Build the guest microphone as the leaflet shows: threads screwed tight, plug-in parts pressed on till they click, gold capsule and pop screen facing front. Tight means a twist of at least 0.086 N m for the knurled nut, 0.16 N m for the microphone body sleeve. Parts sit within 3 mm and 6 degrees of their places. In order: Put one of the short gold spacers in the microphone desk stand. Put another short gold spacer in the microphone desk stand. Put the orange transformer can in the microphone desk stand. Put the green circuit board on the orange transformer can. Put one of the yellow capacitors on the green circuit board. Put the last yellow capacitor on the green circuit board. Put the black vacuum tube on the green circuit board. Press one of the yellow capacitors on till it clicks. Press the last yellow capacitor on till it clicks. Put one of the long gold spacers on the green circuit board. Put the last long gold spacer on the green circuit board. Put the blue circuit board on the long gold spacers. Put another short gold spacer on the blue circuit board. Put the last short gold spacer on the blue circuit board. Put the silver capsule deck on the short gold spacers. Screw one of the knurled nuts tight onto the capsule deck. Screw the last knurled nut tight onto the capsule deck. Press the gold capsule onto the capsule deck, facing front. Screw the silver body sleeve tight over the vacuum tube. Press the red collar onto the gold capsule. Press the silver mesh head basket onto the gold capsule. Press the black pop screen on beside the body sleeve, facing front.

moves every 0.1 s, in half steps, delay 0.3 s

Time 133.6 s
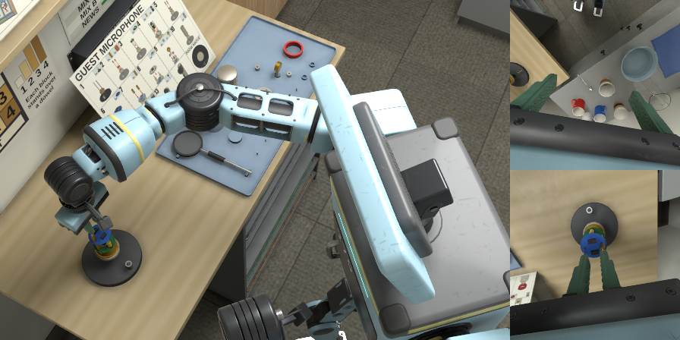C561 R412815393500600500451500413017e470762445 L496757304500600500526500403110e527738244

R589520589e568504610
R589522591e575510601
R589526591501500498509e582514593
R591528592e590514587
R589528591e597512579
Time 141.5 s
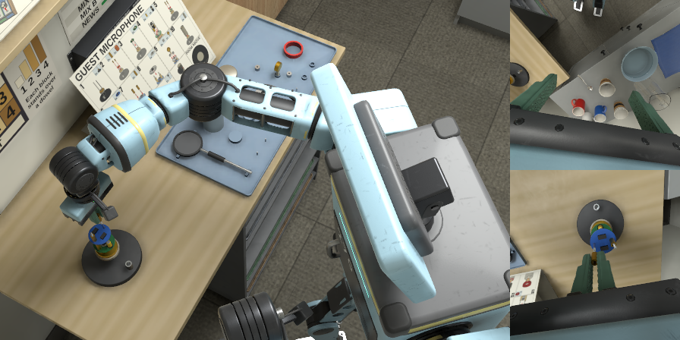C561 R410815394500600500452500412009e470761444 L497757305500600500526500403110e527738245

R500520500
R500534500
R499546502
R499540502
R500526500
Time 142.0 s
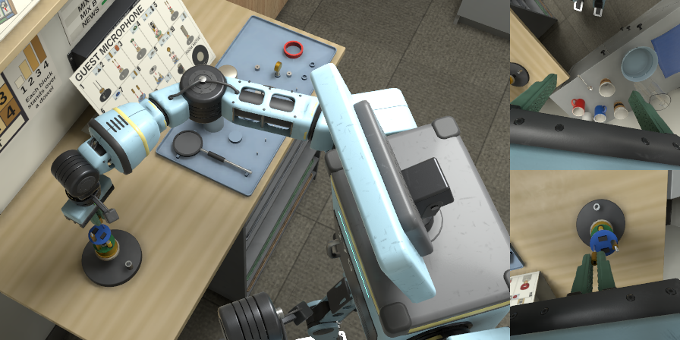C561 R410819394500600500452500412009e470764444 L497757305500600500526500403110e527738245

R500512500e499498497
hold
hold
hold
hold
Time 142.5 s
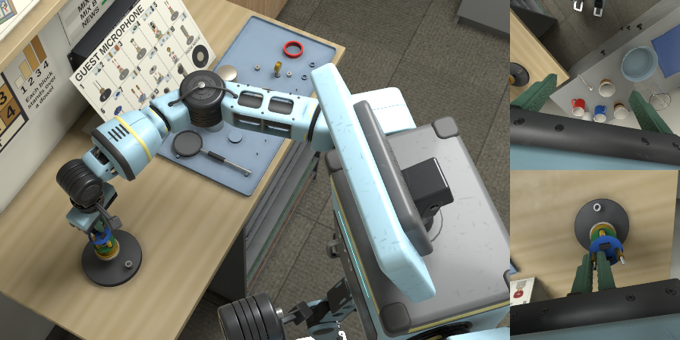C561 R410827394500600500452500412009e470766444 L497757305500600500526500403110e527738245

hold
R500500500500500500510
R500500500500500500508
hold
hold
hold
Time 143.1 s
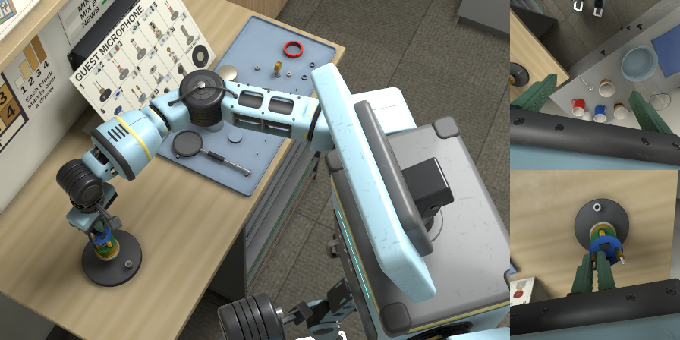C561 R410827394500600500452500412017e470766444 L497757305500600500526500403110e527738245

hold
R501480498
R501460498
R500446500
R506444506
R525456533
R550476566
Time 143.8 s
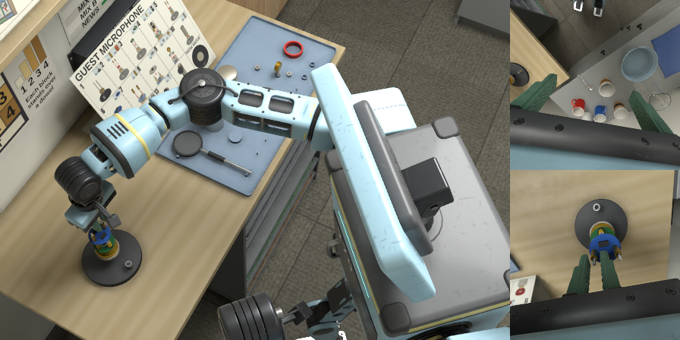C561 R410821394500600500452500412017e470763444 L497757305500600500526500403110e527738245

R568494591e547494609
R574506599e559498611
R578514600499498497500
R578516600
R579522601
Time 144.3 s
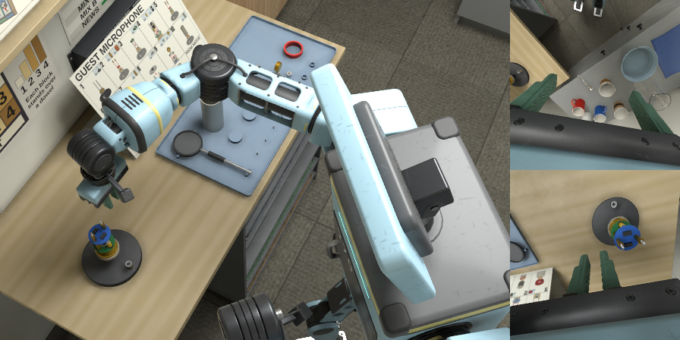C561 R421814409499600500452500412017e480760466 L496757305500600500526500403110e527738245

R577522602501500498540
R575520601501500498540
R576520597501498498540
R578522598501498498535
R578524600
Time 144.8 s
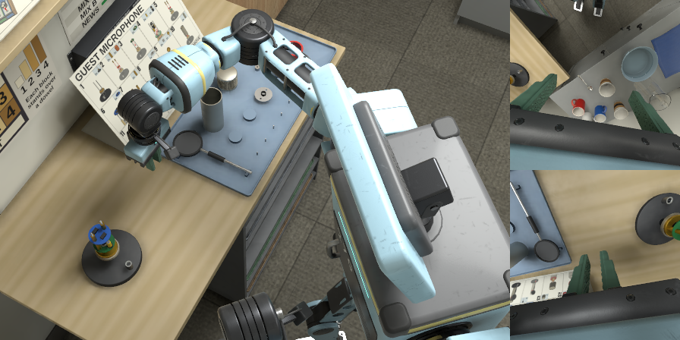C561 R441818437500600500453500412029e503764491 L497757305500600500526500403110e527738245

R576524599
R576524599
R576526599500498500500e612514523
R576528597e609516513
R575530595e603512505
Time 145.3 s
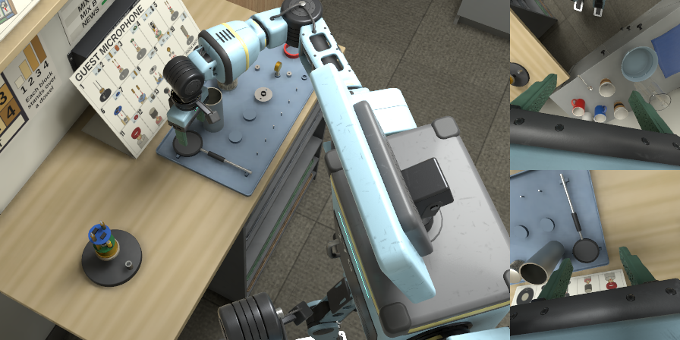C561 R462824464500600500453500411071e532767504 L497757305500600500526500403110e527738245

R574532597501500498500e595506498
R574534597e588506492
R575538595e579504489
R572544592500498500500e569504488
R568552589e556504488
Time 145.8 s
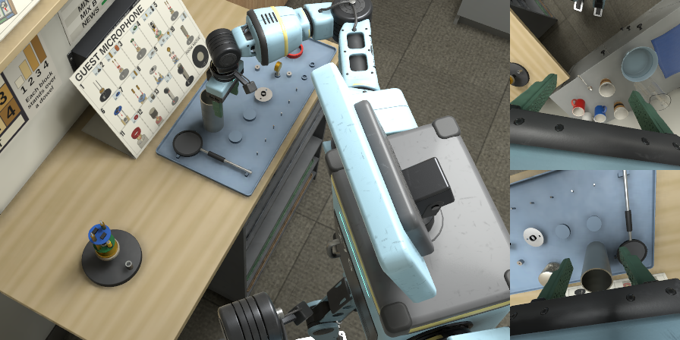C561 R481832491500600500454500411071e560770505 L496757305500600500526500403110e527738244

R559560577e539506489
R547560559e521508492
R528554536e508508496
R513544519e500508500
R504524508
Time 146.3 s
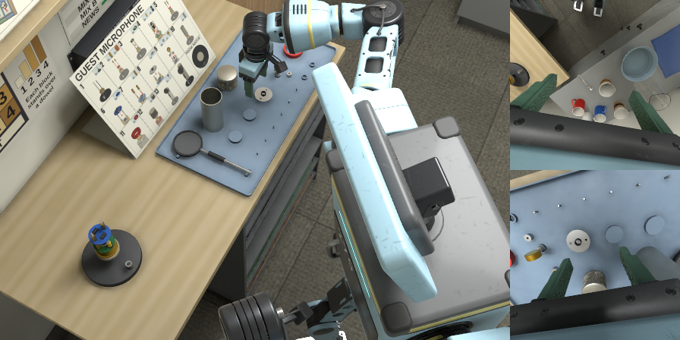C561 R499846515500600500455500411071e573772502 L497757305500600500526500403110e527738244

hold
R501500498
hold
hold
hold
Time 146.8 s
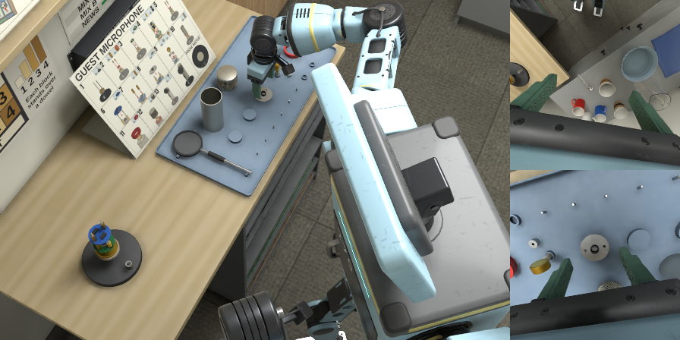C561 R502854519500600500455500411071e573773502 L497757305500600500526500403110e527738245

R499518502
R499536504
R497542501
R500540500
R500530500
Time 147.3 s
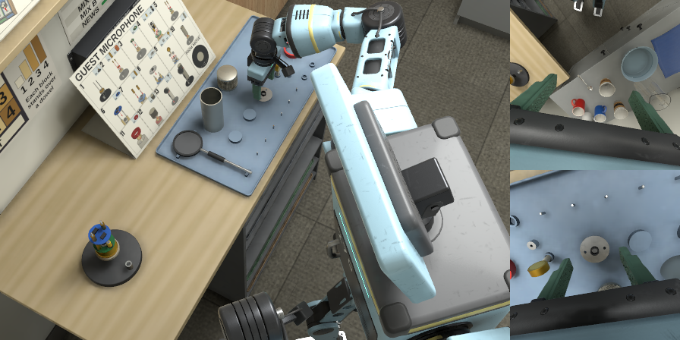C561 R502857519500600500455500411071e572774502 L497757305500600500526500403110e527738245

R500520500
R500510500
hold
R500500500
R500500500500500500460
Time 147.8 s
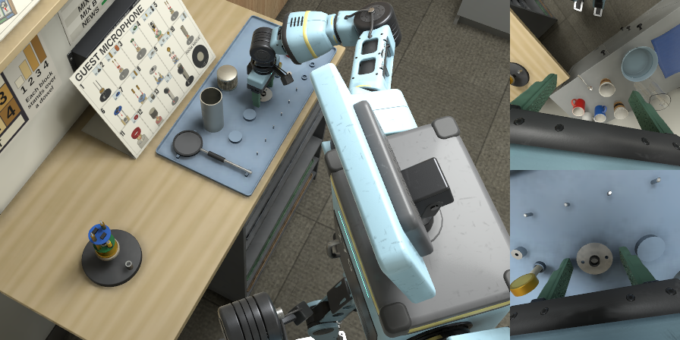C561 R501865519500600500455500411071e569775503 L497757305500600500526500403110e527738245

R500500500500500500460
R500500500500500500460
R500500500500500500460
R500500500500500500490
R500500500500500500490
R500500500500500500490
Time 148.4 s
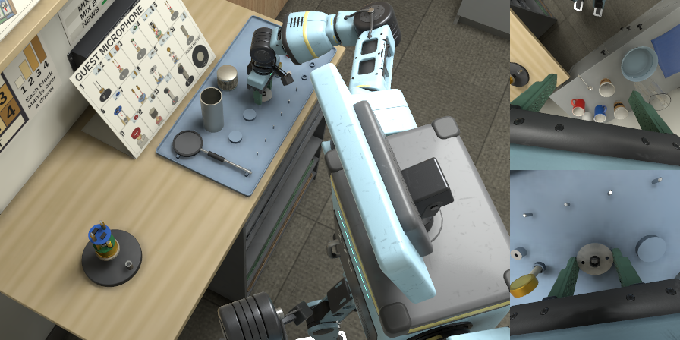C561 R501865519500600500455500411051e569775503 L497757305500600500526500403110e527738245

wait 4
R500486500
R497470495e511498497
R487450475e511494497
R476434450500502500500e506488500
R463434425e491488503
R454444408e475494507
R448456400e462498509
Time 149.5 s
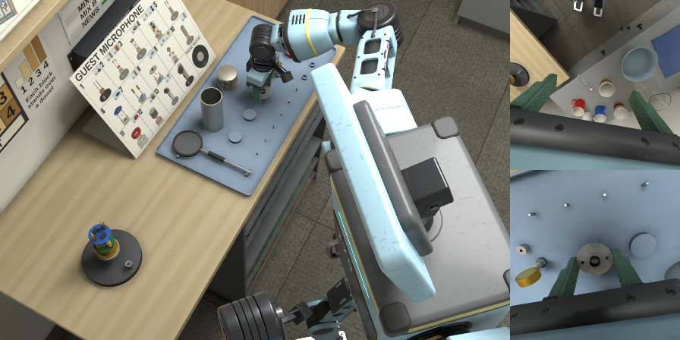C561 R500857515500600500455500411051e571773503 L497757305500600500526500403110e527738245

R446460397e446496510
R447464395e434494511
R447464395500502500500e426498508
R445466397e415498505
R440466399e403492501
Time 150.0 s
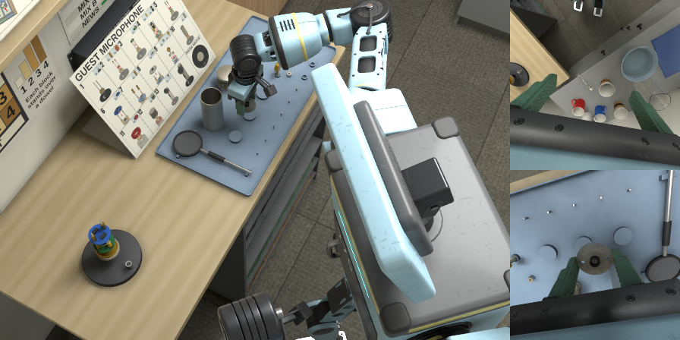C561 R487843489500600500454500411051e560771505 L497757305500600500526500403110e527738245

R437466400e397490495
R435468402
R434470404500502500500
R429466406
R426468409
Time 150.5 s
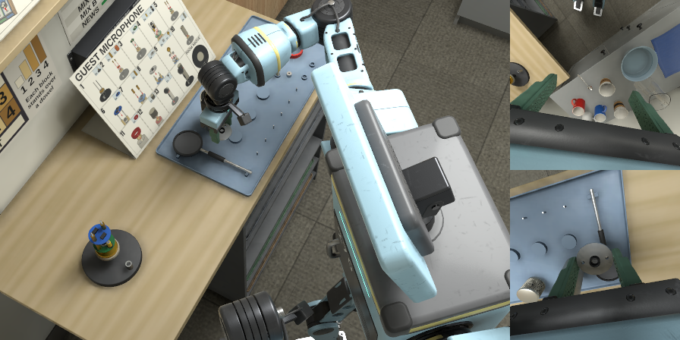C561 R472834461500600500454501411051e532769504 L497757305500600500526500403110e527738245

R423468411
R423468413
R421468412
R416468415499502502500e410474426
R415470417e418474420
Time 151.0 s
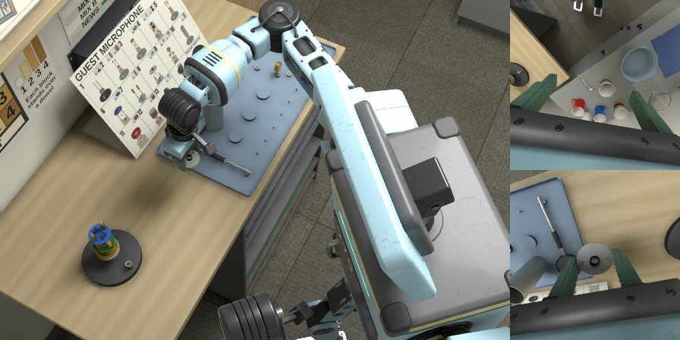C561 R453825436500600500453501412051e503764491 L497757305500600500526500403110e527738245

R415470419e425480413
R415472419e431484407
R414478420e437488400
R414482420e445492395
R420490427e453498395
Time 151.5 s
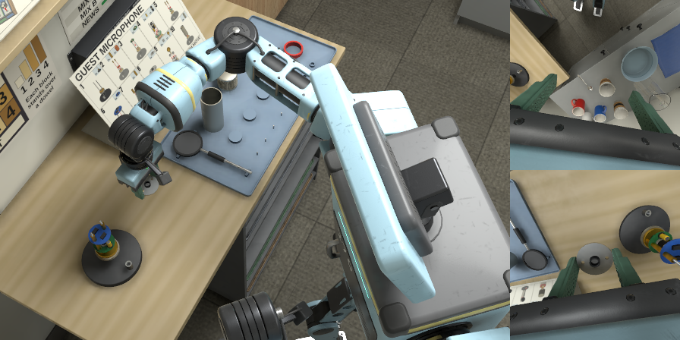C561 R430817412500600500452500412051e481758467 L497757305500600500526500403110e527738245

R433502439e465506405
R454516458499502502500e479512433
R474522477
R487518494
hold
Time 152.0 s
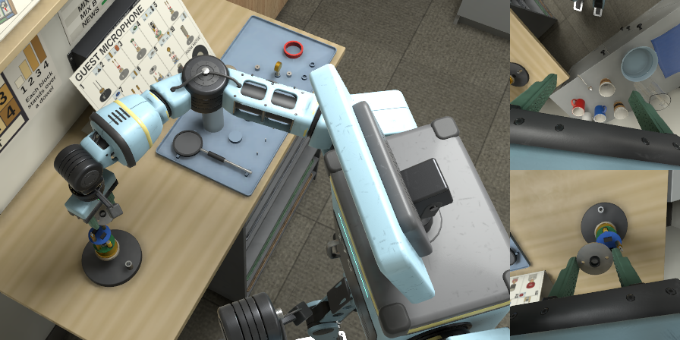C561 R410815392501600500452500412051e469758441 L496757304500600500526500403110e527738245

hold
hold
R502506501500498500500
R502512501
R500514500
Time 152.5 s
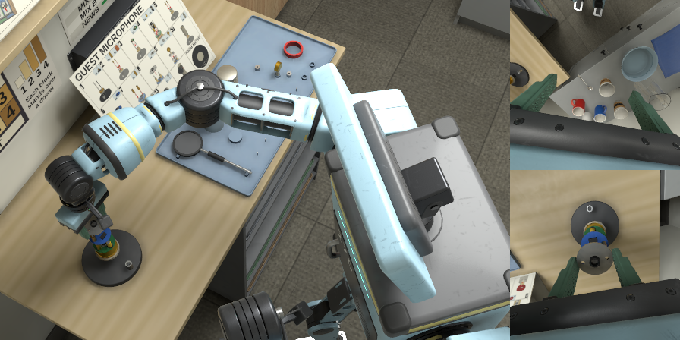C561 R408818390500600500451500413051e469759439 L497757305500600500526500403110e527738245

R500514500
R500516500
R500518500
R500516500
R500514500
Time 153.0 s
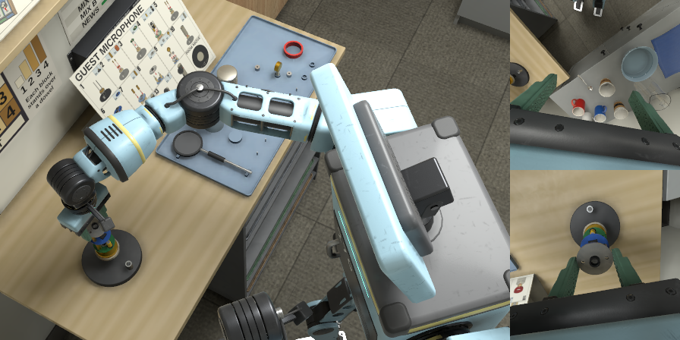C561 R408821390500600500452500412051e469761439 L497757305500600500526500403110e527738245

hold
hold
hold
R500500500500500500510
R500500500500500500508
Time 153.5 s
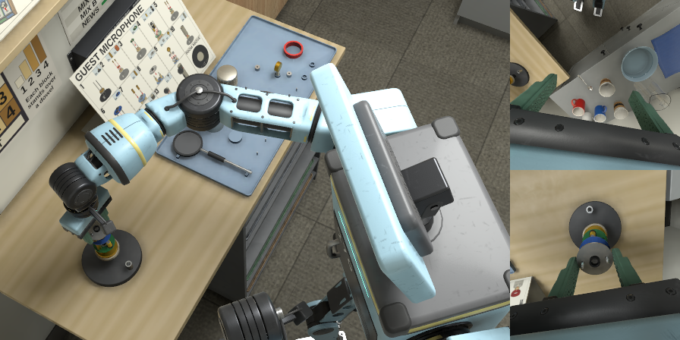C561 R408824390500600500452500412051e469763439 L497757305500600500526500403110e527738245

hold
hold
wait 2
R500466500
R503432505500496500500
R518424531500484500500
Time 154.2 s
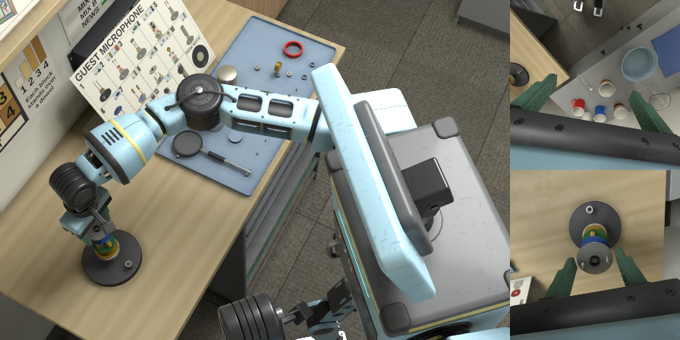C561 R408824390500600500452500412059e469763439 L497757305500600500526500403110e527738245

R537444562501468498500e525466573
R553466590501454498500
R562484603500446500500
R566496611501442498500
R566502611501442498500
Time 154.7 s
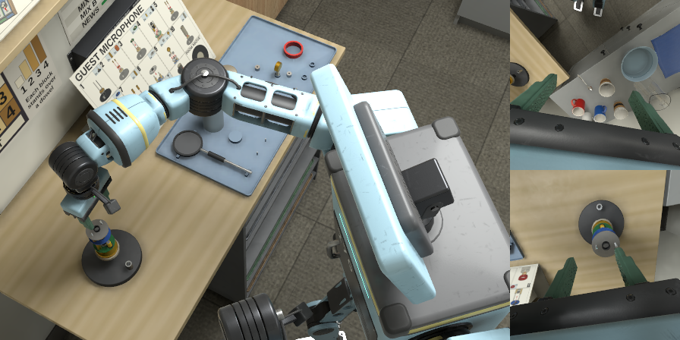C561 R413809399500600500467500406059e474755453 L497757304500600500526500403110e527738245

R566508609499442497500
R566512609499442497473
R566514611501442498500
R566514611501442498500
R566516609501442498500
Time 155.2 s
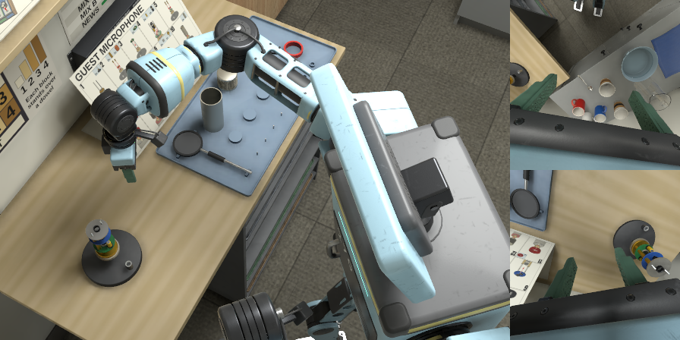C561 R430809429500600500520500402059e492759482 L497757305500600500526500403110e527738245

R565518606501442498500
R564518608501442498500
R564520608500442500500
R566522609500442500500
R566522609501442498500e593524525
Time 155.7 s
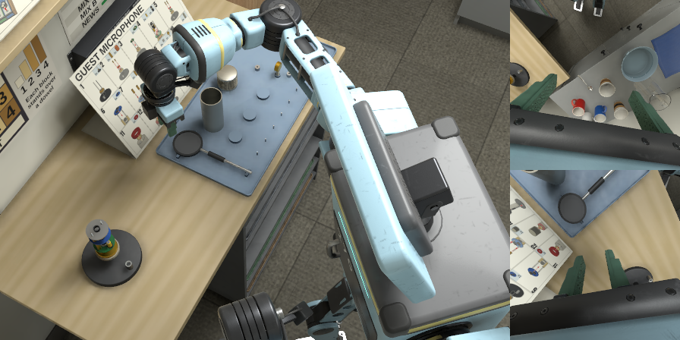C561 R448813459500600500568500427032e518765499 L497757305500600500526500403110e527738245

R566522609501442498500e585528516
R563526606500442500500
R562528608500442500500
R565534606501442498500
R564534604500444500500
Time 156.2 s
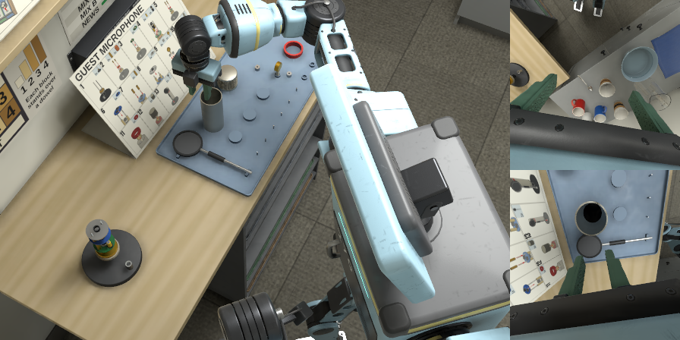C561 R465819489500600500596500473032e543772505 L497757305500600500526500403110e527737245

R564538604500444500500
R562544603500444500500e544512495
R560550601500446500500e533514494
R556560595500448500500
R552568588502452501500
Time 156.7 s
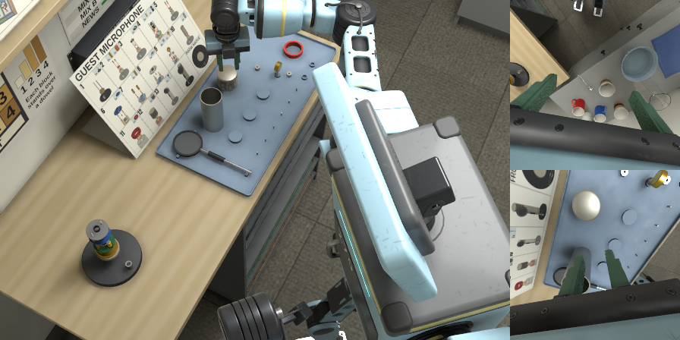C561 R481828519500600500597500525032e559774505 L497757305500600500526500403110e527738245

R542576572502462501500
R532578552502472501500
R516566528501482503500
R507548513500492500500e490516499
R499526504500498500500
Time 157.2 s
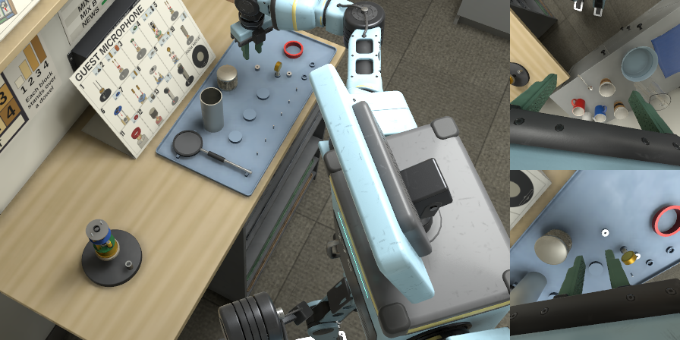C561 R495847542501600500578500562032e560777504 L497757305500600500526500403110e527738245

hold
hold
hold
R503522497
R503542497
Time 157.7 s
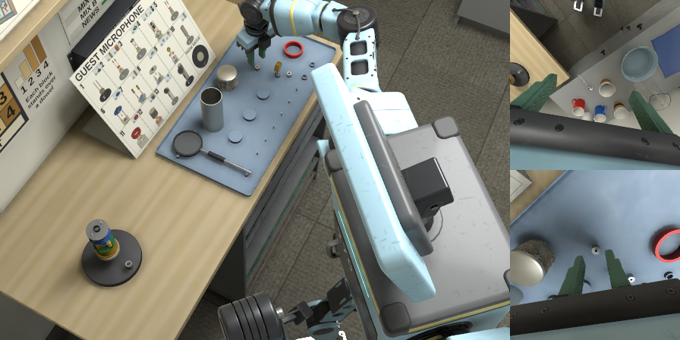C561 R496855545500600500575500567032e559779504 L496757305500600500526500403110e527738245

R503542499
R500530500
R500516500
hold
hold
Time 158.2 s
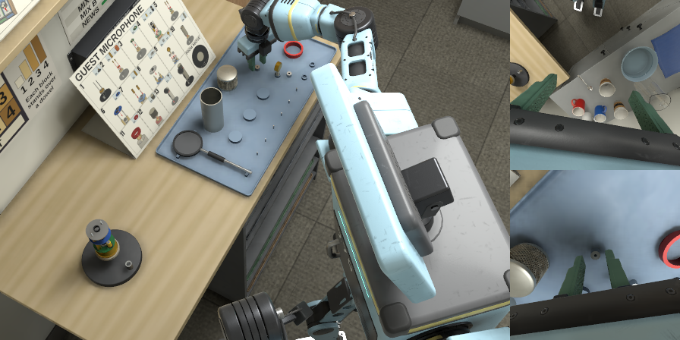C561 R497863545500600500575500566032e557780504 L496757305500600500526500403110e527738245

R500500500500500500468
R500500500
hold
hold
hold
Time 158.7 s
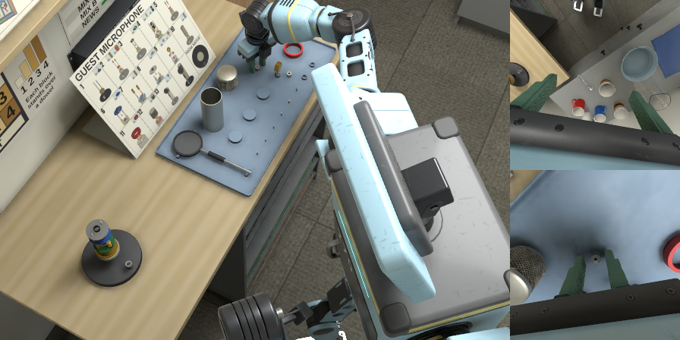C561 R497864545500600500575500566016e556781504 L497757305500600500526500403110e527738245

hold
R500488500
R499470497
R497440491500498500500
R494412479500496500500e530484499
R484402457500492500500e532482498
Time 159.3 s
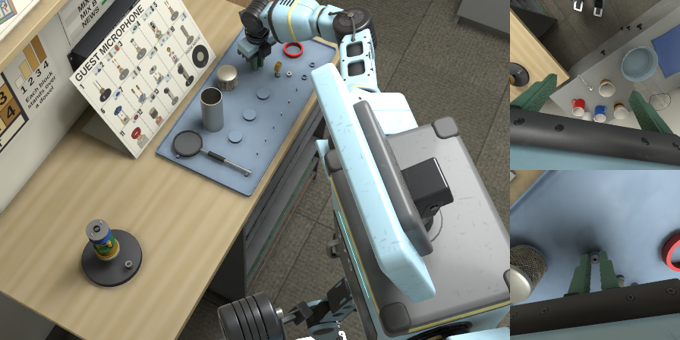C561 R496861544500600500575500566014e558780504 L496757305500600500526500403110e527738245

R474406435500488500500e523482499
R466420414501484498500e513486500
R462438402499484497500e497490501
R458450394498482499500e489492503
R455460389498480499500e480494504
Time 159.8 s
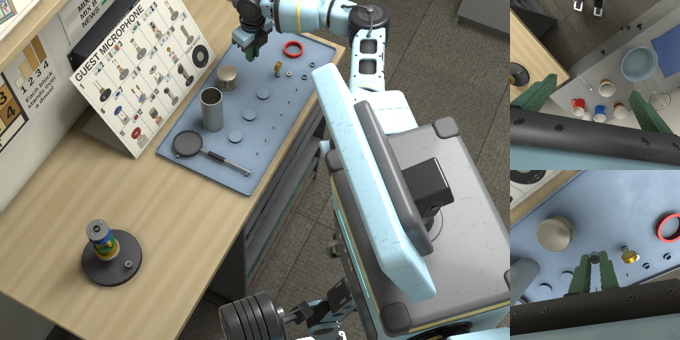C561 R491837530500600501568499573014e565775504 L497757305500600500526500403110e527738245

R454470385498480499500e469496505
R453476384498480499500e458494506
R452478386498480499500e444490505
R449480388500478500500e434490504
R448482387500478500500e422488501
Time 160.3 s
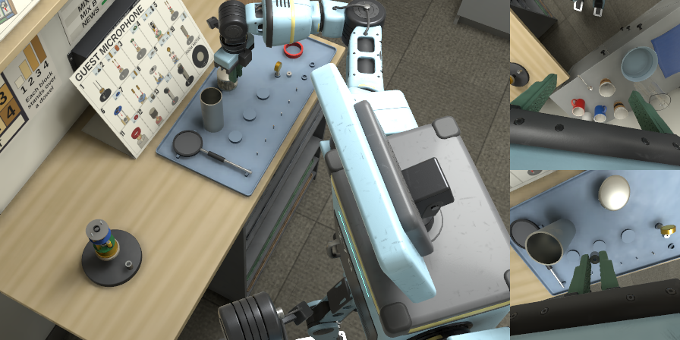C561 R480827500500600501554499584014e558773505 L497757305501600500526500403110e527738245

R445480388498480499500e413486496
R442480392498480499500
R438480390499480502500
R437478394499480502500
R436482396500480500500e392476464
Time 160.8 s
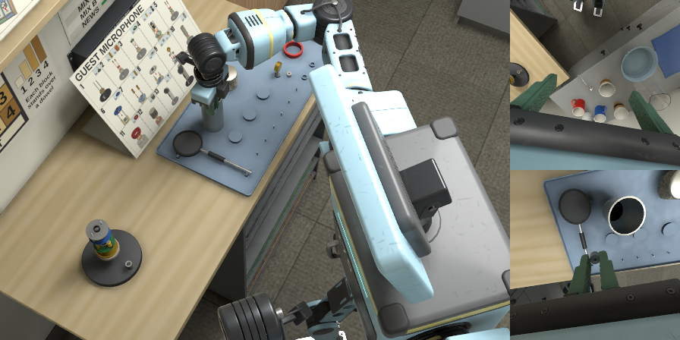C561 R467822470501600500537499593014e536770504 L496758305501600500526500403110e526739244

R432482397500480500500e391470453
R428480396499480502500
R429484400500480500500
R428480404500480500500
R423478404499480502500
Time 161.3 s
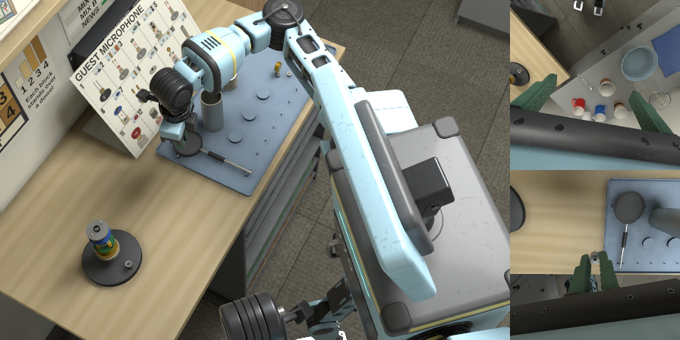C561 R449816441500600501518499598014e506763493 L497757305500600500526500403110e527738245

R423480406499480502500e418478413
R421482404499480502500e423478404
R419484405499480502500e429484398
R419490405500480500500e436492390
R422494408500480500500e444496384
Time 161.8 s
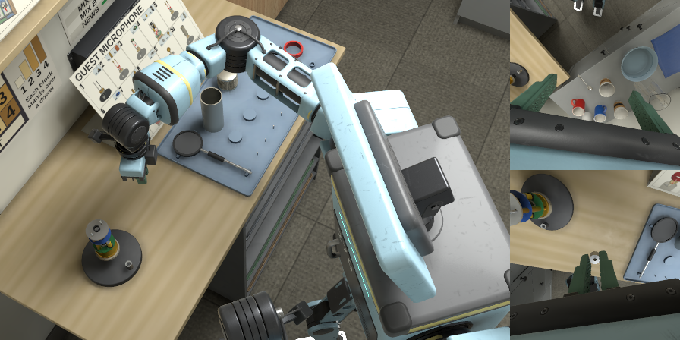C561 R429811414500600501500499600014e483758470 L497757305500600500526500403110e527738245

R428500415499482502500
R439510428499484502500
R457520451499490502500
R475526473499494502500
R488518492
